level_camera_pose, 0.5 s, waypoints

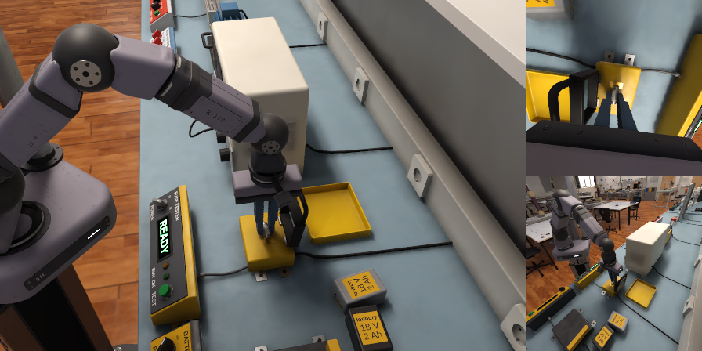R 3 750 639, -2 100 9, -98 0 -18, 13. Camera 1657, 0 68 73, 100 0 0
R501687410498600509402500482013

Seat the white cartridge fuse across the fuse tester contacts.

R501688410498600509402500482007
